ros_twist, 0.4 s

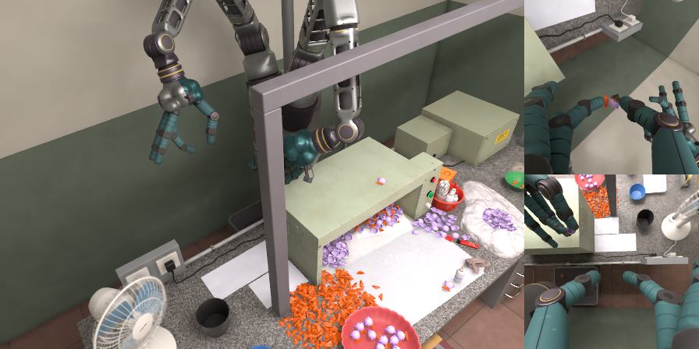R 588 282 523, -6 36 -93, 100 -2 -7, 49, tips 0 -40 232, 37 164 207, 0 37 234, -37 164 207. L 439 440 438, 57 -64 -52, 71 7 70, 31, tips 0 32 232, 37 -125 232, 0 -28 234, -37 -125 232. Camera 1003 1372 1293, -40 -66 -63, -82 57 -7

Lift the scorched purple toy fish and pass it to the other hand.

right_twist: {linear: {x: -0.020, y: 0.106, z: -0.042}, angular: {x: 0.08, y: 0.14, z: -0.62}}
right_gripper: {position: 0.049}
right_thumb: {thumb_x: 0.000, thumb_y: 0.000, thumb_z: 0.000}
right_index: {index_x: 0.000, index_y: 0.000, index_z: 0.000}
right_middle: {middle_x: 0.000, middle_y: 0.000, middle_z: 0.000}
right_ring: {ring_x: 0.000, ring_y: 0.000, ring_z: 0.000}
left_twist: {linear: {x: 0.194, y: -0.090, z: 0.005}, angular: {x: -0.45, y: -0.16, z: 0.34}}
left_gripper: {position: 0.016}
left_thumb: {thumb_x: 0.000, thumb_y: 0.000, thumb_z: 0.000}
left_index: {index_x: 0.000, index_y: 0.000, index_z: 0.000}
left_middle: {middle_x: 0.000, middle_y: 0.000, middle_z: 0.000}
left_ring: {ring_x: 0.000, ring_y: 0.000, ring_z: 0.000}
